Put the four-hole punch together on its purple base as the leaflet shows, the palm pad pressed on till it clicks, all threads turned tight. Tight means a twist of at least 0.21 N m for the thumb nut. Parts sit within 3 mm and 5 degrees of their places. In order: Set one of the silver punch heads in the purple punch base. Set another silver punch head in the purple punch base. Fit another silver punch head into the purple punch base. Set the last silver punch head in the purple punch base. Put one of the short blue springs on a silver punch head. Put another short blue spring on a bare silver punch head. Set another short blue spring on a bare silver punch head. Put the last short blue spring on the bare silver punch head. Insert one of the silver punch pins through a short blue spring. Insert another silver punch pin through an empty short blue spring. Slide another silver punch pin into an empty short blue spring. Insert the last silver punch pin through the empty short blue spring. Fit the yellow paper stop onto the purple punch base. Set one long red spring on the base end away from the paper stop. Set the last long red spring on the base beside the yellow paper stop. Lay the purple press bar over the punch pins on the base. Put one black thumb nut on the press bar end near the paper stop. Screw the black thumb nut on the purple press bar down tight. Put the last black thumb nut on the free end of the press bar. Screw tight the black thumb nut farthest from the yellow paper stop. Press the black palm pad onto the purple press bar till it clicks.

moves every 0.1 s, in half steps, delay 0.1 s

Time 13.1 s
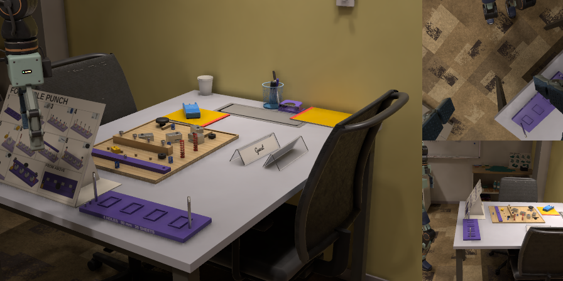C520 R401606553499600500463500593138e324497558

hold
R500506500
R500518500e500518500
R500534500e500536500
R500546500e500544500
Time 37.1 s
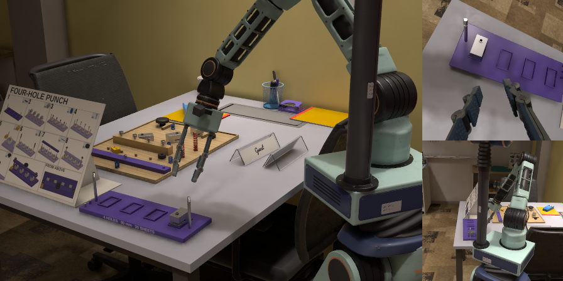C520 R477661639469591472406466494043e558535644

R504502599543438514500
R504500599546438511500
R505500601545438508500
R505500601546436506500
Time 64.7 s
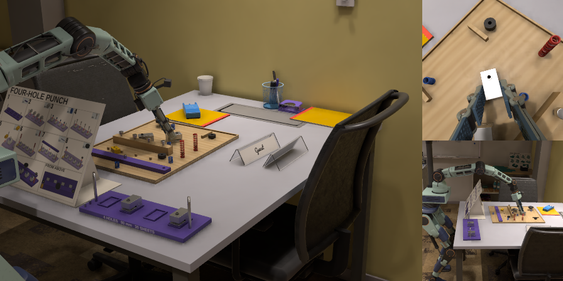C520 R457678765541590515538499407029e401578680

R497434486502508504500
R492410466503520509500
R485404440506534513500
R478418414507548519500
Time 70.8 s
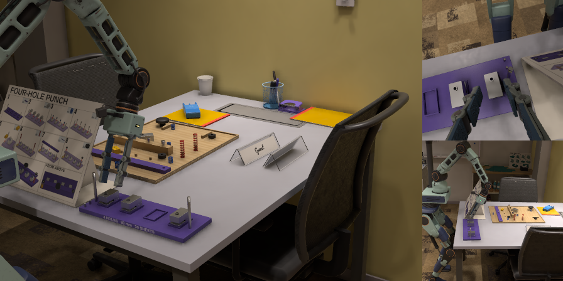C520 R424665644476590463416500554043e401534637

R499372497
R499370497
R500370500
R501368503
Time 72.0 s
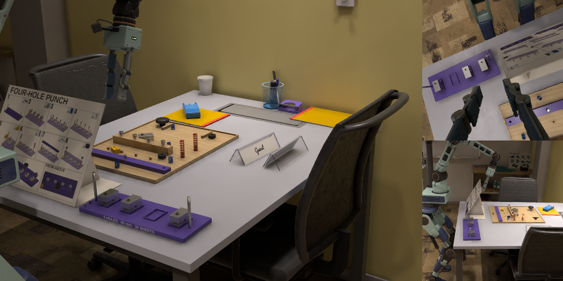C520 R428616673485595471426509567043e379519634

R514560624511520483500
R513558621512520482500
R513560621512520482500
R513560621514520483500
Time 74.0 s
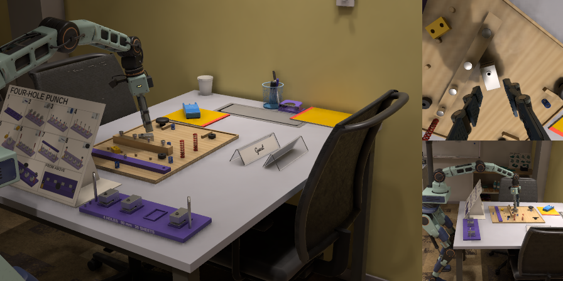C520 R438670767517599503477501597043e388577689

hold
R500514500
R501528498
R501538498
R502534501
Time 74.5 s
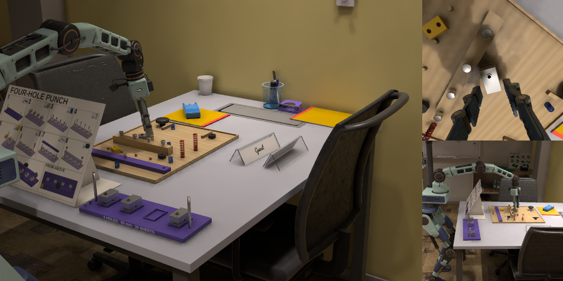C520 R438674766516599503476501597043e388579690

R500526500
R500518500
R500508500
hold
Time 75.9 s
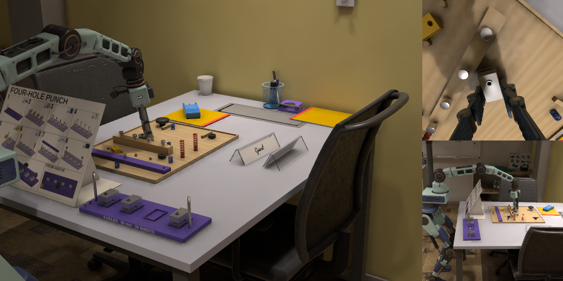C520 R438679766517599503476501597030e388583690

R502432497e503458488
R503404485500498500500e503432478
R506402458500494500500e507404461
R509418425499488502500
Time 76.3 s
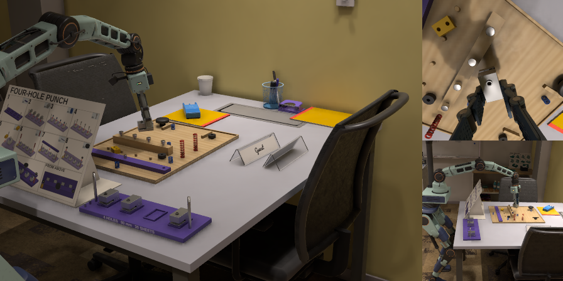C520 R439664764517598504475501597030e388573688

R512448395499484502500
R515470380499484502500
R514484377498482503500
R514492377498482503500
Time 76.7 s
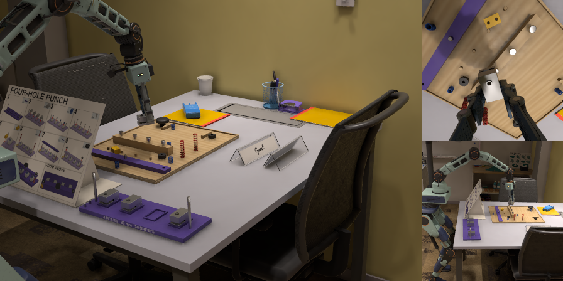C520 R442654741516598506464500593030e390548672

R514494377497482501500
R514494377497482501500
R515494376499480502500
R517494377498482503500
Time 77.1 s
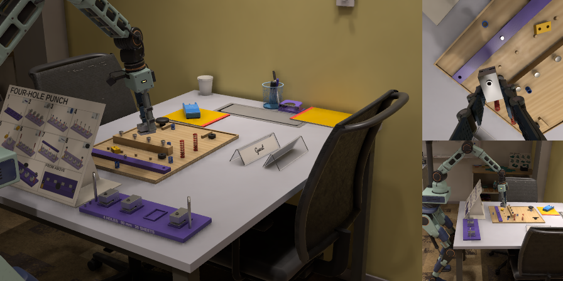C520 R445653714515599508451500587030e391535654

R516494374498482503500
R517494377499482502500
R517494377500482500500e501476419
R515494376500482500500e499480418
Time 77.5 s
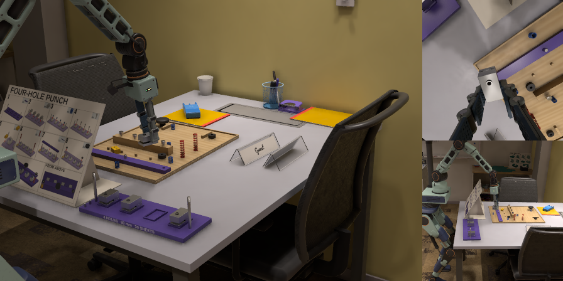C520 R448652687513599510439500580030e392527636

R515494376500482500500
R516496378499482502500
R517494377497480501500
R516494374498480499500
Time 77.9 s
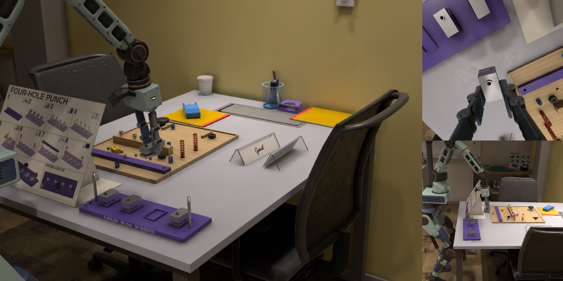C520 R452652660511599512429499570030e391523619

R515498376500482500500
R515504376500482500500
R516524386500482500500
R512552398500484500500
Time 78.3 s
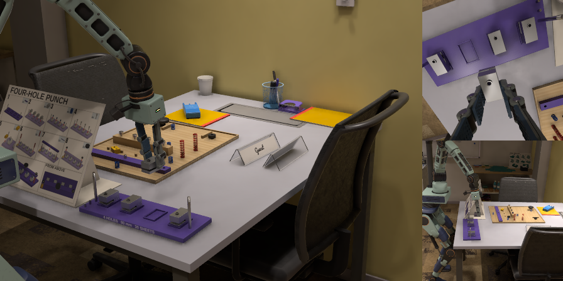C520 R455652633509599514419499559030e389522603

R510576427498490499500
R505590463498496499500
R501578491
R498556499
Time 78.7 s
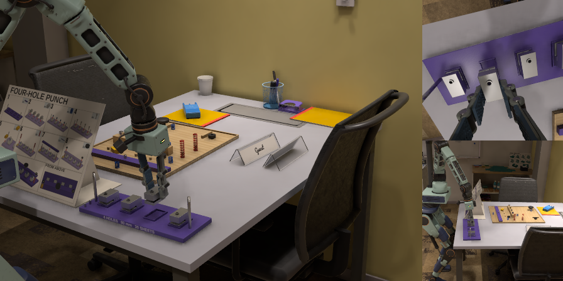C520 R457669620508599515416499554030e397531593

R497526501
R498508503
hold
hold
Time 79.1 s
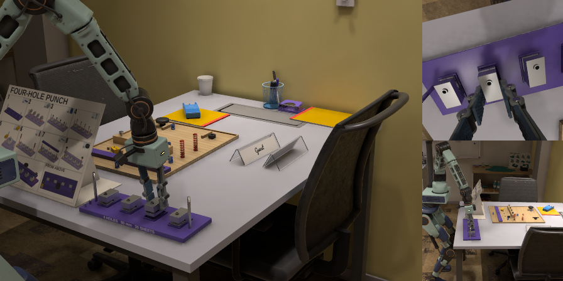C520 R457675620509599515416499554030e402535593

hold
R500502500504500498500
R500508500507500493500
R498508499506500494500
R497506501
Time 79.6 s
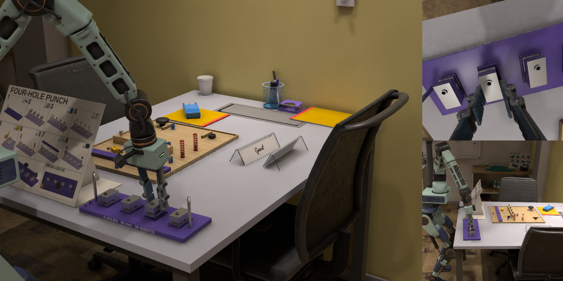C520 R457676620511598517416500554030e402535591

R498504499
R499502497
R499502497497500501500
R500504500495500504500
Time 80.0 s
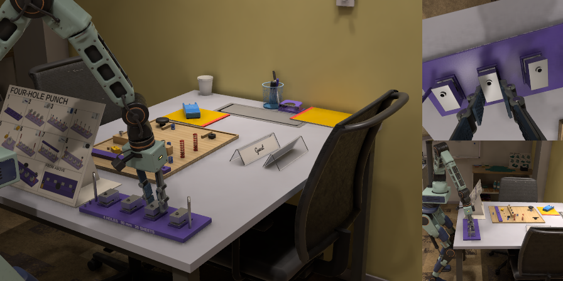C520 R456677620512598518416500554030e402536590

R502504501492500504500
R502504501495500504500
R500502500497500501500
R500502500500500500500
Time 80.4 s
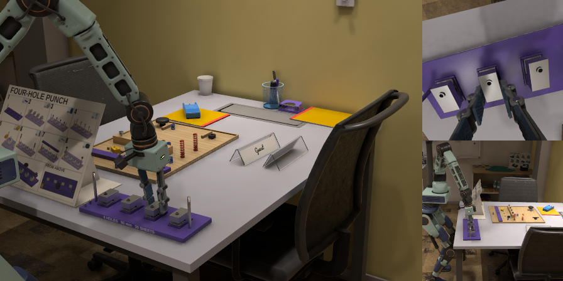C520 R457678620509599514416500554030e404536594

hold
hold
R500498500
hold
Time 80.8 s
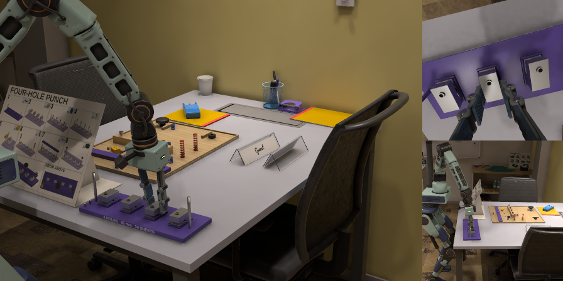C520 R457678620509599514416500554030e404536595

hold
hold
R500500500500500500510
R500500500500500500509
hold
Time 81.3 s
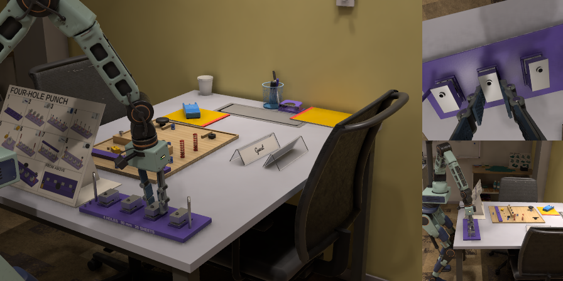C520 R457678620509599514416500554031e404536594

hold
R500492500
R500470500
R497442505
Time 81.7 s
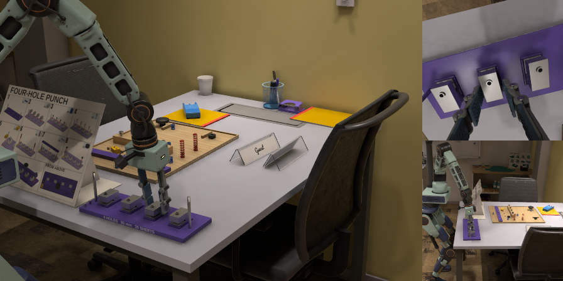C520 R457677620509599514416500554039e404536594

R493412514499500502500
R485404538495500504500
R469426576490500508500
R457460606486500510500
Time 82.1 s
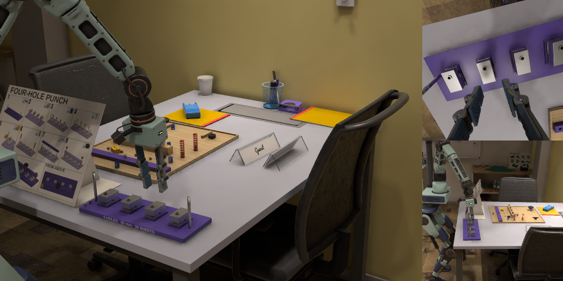C520 R455660624508599512416500554039e393526598

R451488621485500512500
R448506622485500512500
R448512622485500512500
R448512622485502512500e523522578
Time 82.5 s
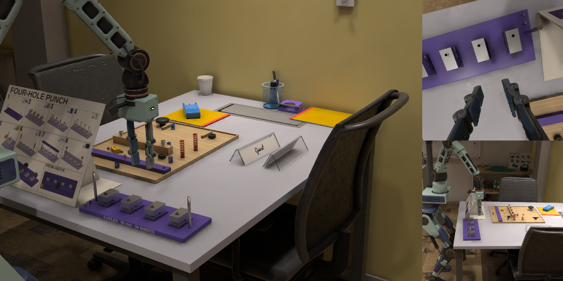C520 R445656648501600501416500554039e391523616

R448512622483502511500e525530579
R450512618483500511500
R449512620486500510500
R448512619486502510500
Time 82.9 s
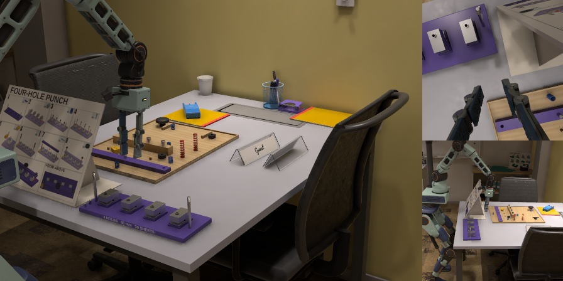C520 R434658675492599488416500555039e396530635

R448514619486502510500
R451522614486500510500
R460540593489500509500
R472550563494500506500
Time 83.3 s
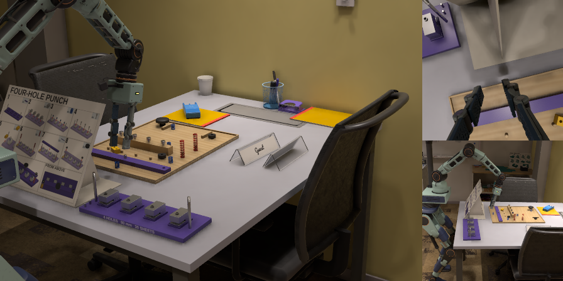C520 R423661700485596477417501555039e399542655

R487546530
R497532508
R500516500
hold
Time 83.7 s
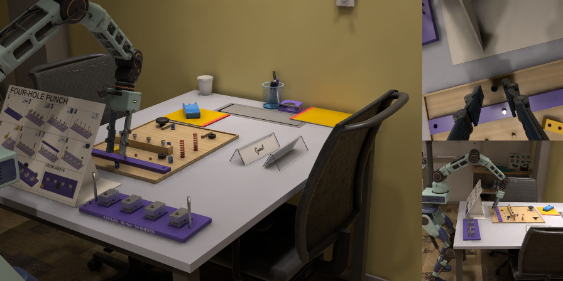C520 R419671709483595473417500555039e401552664

R500500500500500500500
hold
hold
R502514501500500500488
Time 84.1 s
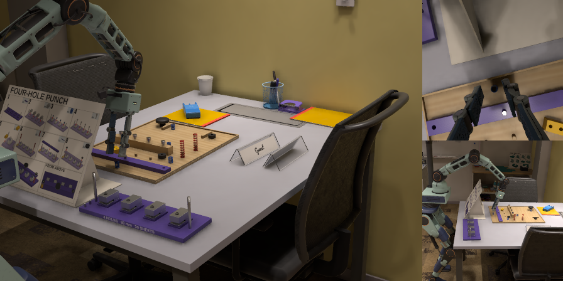C520 R419671709483595473417500555039e401552664

R502528501
R502536501
R500536500
R500528500
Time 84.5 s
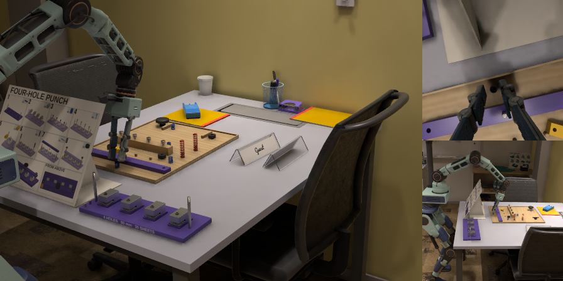C520 R419676709482595473417500555027e402555666

R500518500
R500508500
hold
R500500500
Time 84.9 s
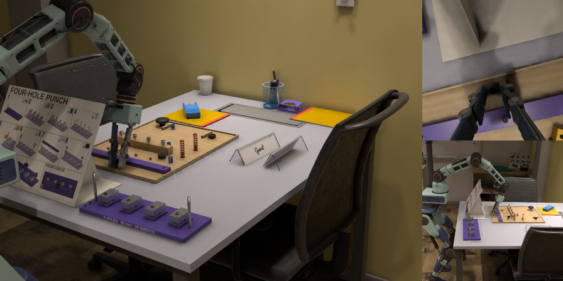C520 R419681709483595473417500555027e403558667

hold
R500500500500500500481
hold
hold
hold
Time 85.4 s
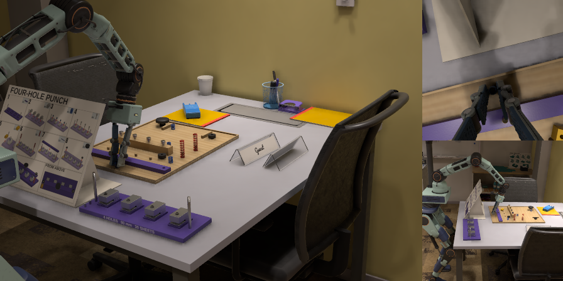C520 R419681709483595473417500555015e403558667

hold
hold
R500496500
R500476500
R502452497e497472479
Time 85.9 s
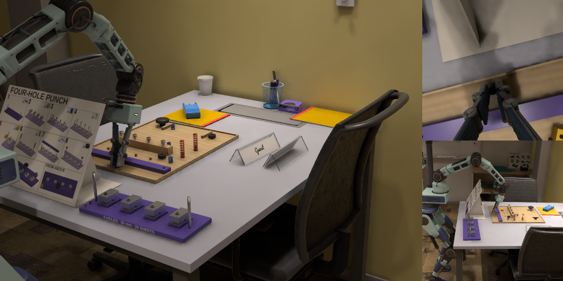C520 R419680709483595473417500555014e403558667

R510428478
R519416453
R530432422
R540462397
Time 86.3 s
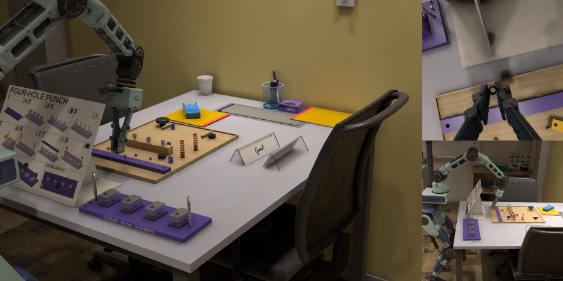C520 R422664702483595474417500555014e401548660

R546484384499500502500
R545496381
R544502383
R548504381
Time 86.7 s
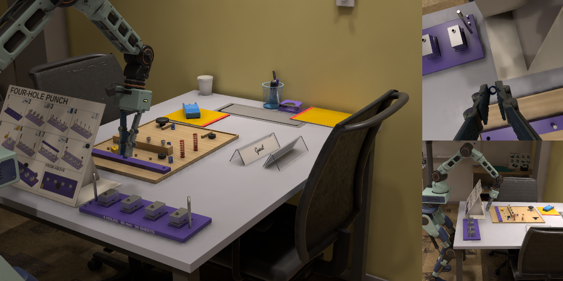C520 R431661677482595474417500555014e402538645

R547504382500498500500e512488438
R546504379
R545504381
R546504384497498501500
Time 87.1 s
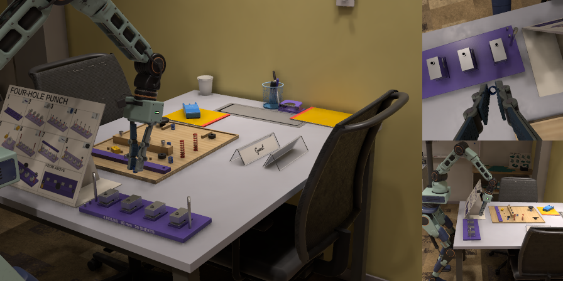C520 R441662651482595475416499555014e404535631

R546502384
R544504383
R540512397
R533520414
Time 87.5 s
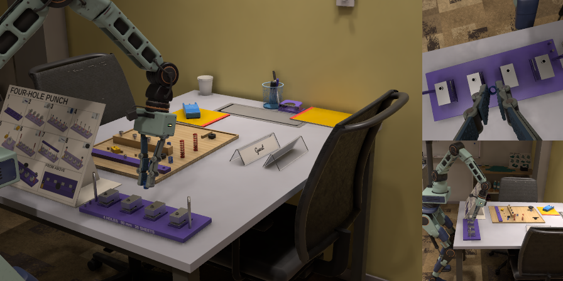C520 R451663625482595474416499554014e406535620

R519528453
R505530484
R500520500
hold
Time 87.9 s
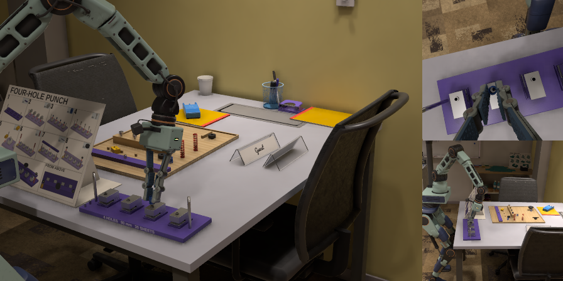C520 R454669617482595473416499554014e410539616

hold
R497500498509500494500
R495502497516500487500e478476464
R494504494518500488500
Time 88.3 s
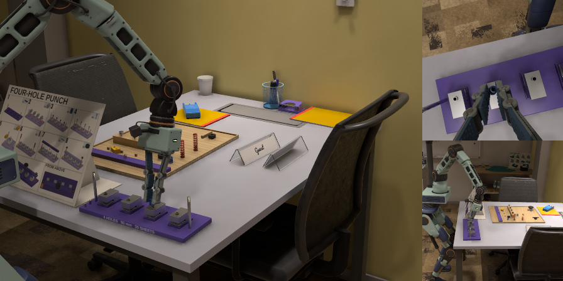C520 R454669616485596477416500554014e409538615

R498506496513500492500
R501506503507500497500
R501504506
R504502505494500506500
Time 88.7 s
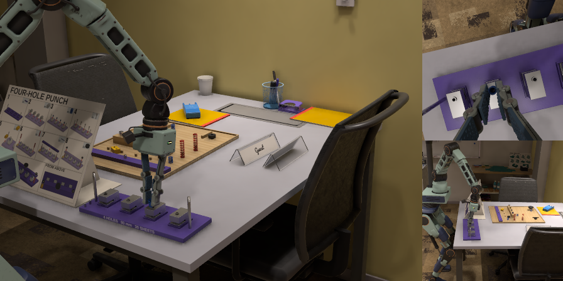C520 R454670616490598485416500554014e406535609

R504502505487500508500
R502504504484500509500
R501504503487500506500
R500504500493500503500
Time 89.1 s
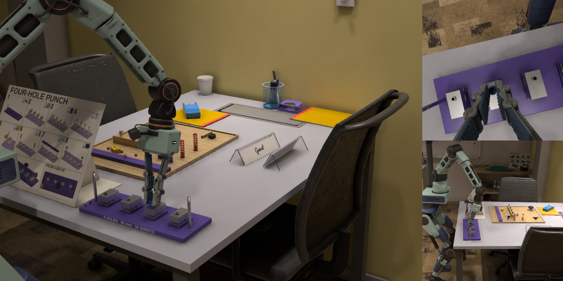C520 R454671617484596476416500554014e409539614

hold
hold
R500500500500500500513
hold
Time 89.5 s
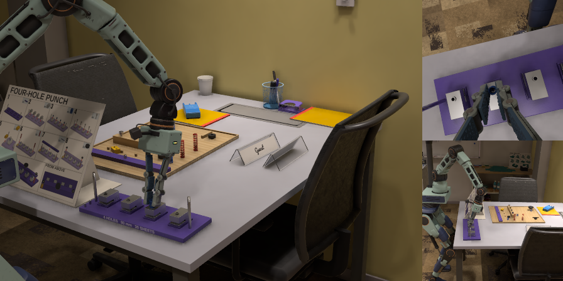C520 R454671617484595474416500554014e410540615

hold
hold
R500496500
R500478500
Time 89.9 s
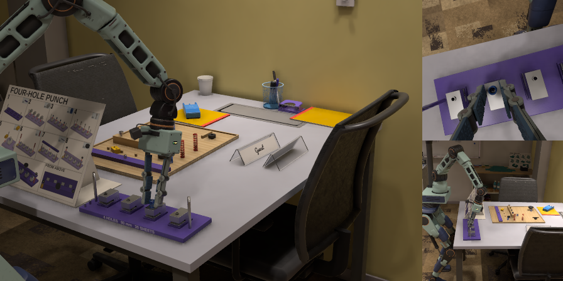C520 R454671617484595474416500554027e410540615

R498454506
R503438535503504499500
R506438571503508499500
R506464603501510498500
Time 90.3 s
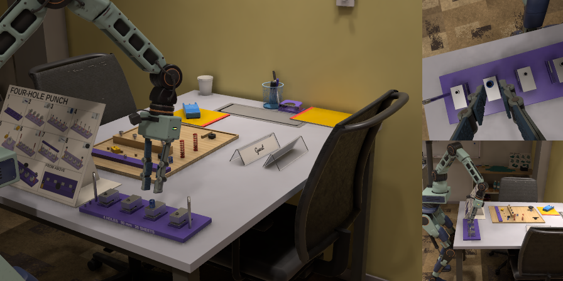C520 R455661622484596476417500556027e406535616

R508488623502512497500
R508504625504514498500
R509506628505514496500
R508506630505514496500
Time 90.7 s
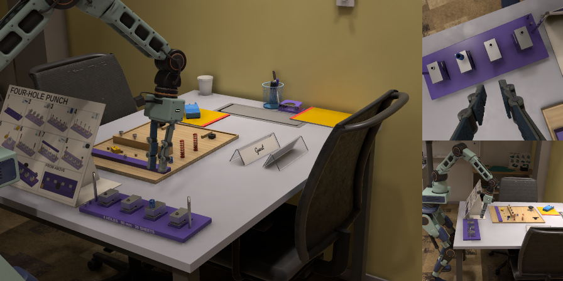C520 R457658648484596479423501563027e407537626

R507506627504512498500e517538554
R507506627504512498500e517542554
R509506624503514495500e512544558
R508506625505514496500
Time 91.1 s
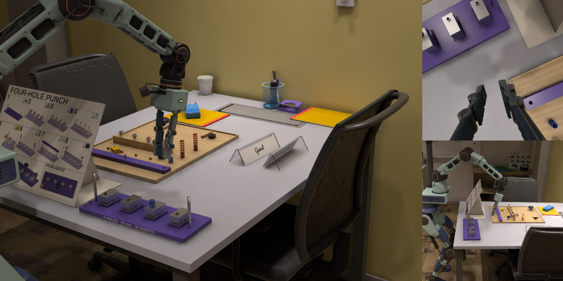C520 R458659676484597482429501571027e411546639

R508508625505512496500
R508508625505514496500
R508512623505514496500
R508530601504510498500
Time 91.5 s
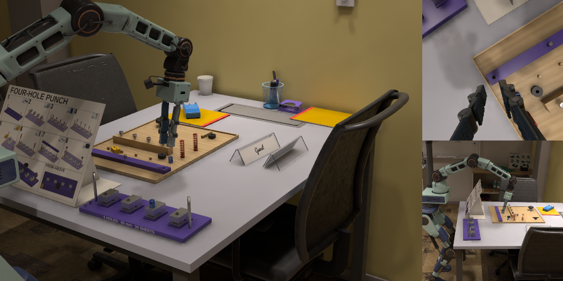C520 R460661704485598486437501578027e412558654

R505548575504508498500
R505550539
R504538512
R503520499
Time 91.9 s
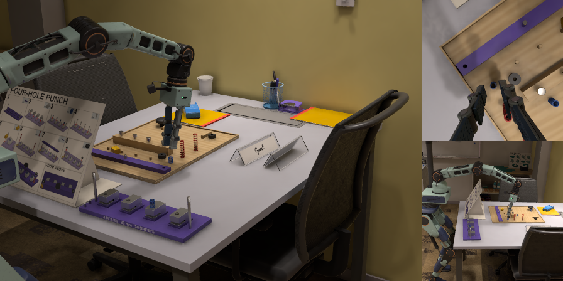C520 R461670717485598488441501581027e413575665

hold
hold
hold
R500514500
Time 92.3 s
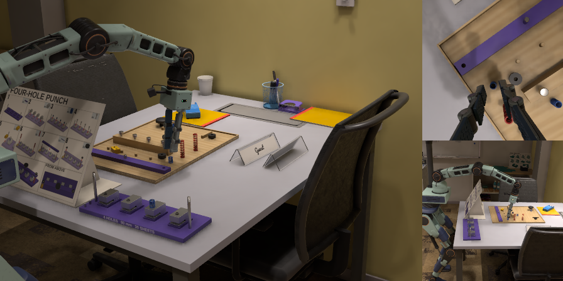C520 R461671717485598489441500581027e413576665

R498528499
R498538499
R500536500
R500528500
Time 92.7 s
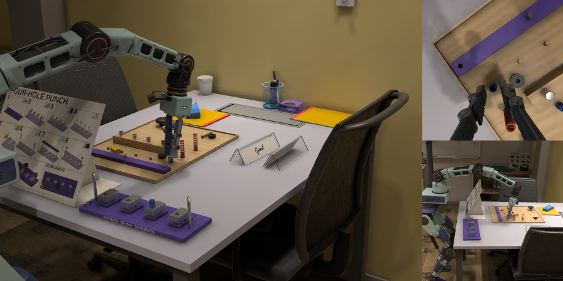C520 R461677717485598489441500581027e413578666

R502518501
R500508500
hold
hold
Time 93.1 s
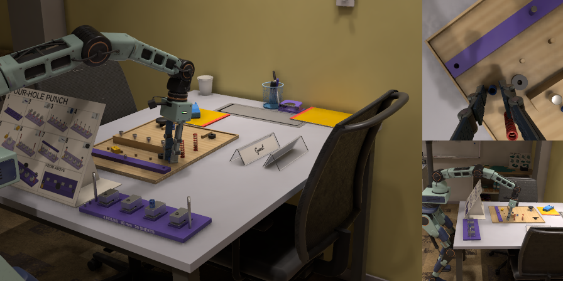C520 R461681717485598489441500580027e414581666

R500500500500500500480
R500500500
hold
hold
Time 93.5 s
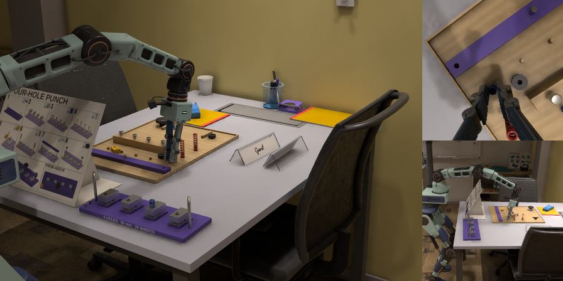C520 R461681717486598489441500580015e414581666

R500496500
R501478498
R501456491
R503436466501506498500
